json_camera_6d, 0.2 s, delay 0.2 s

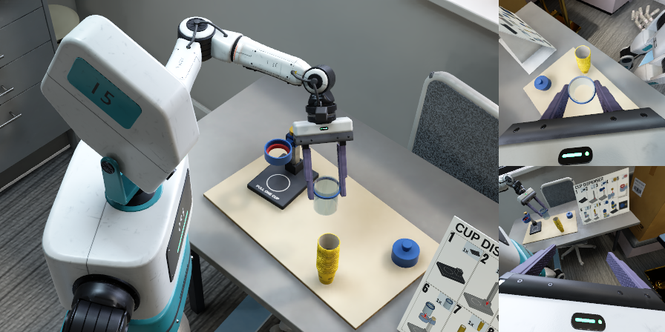R -55 359 1353, 58 3 82, 46 81 -36, 128. L 176 60 1879, 8 97 21, -99 10 -5, 62. Base. Camera 1590, -2 -69 -73
{"right": {"position": [-0.055, 0.359, 1.353], "rotation": [0.670, -0.587, -0.455, 0.465, 0.809, -0.359], "gripper": 0.128}, "left": {"position": [0.176, 0.060, 1.879], "rotation": [0.069, 0.203, -0.977, -0.994, 0.096, -0.051], "gripper": 0.062}, "base": [0.000, 0.000, 0.000]}

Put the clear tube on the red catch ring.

{"right": {"position": [-0.055, 0.359, 1.353], "rotation": [0.670, -0.587, -0.455, 0.464, 0.809, -0.360], "gripper": 0.128}, "left": {"position": [0.133, -0.022, 1.894], "rotation": [0.308, 0.153, -0.939, -0.920, 0.299, -0.253], "gripper": 0.052}, "base": [0.000, 0.000, 0.000]}
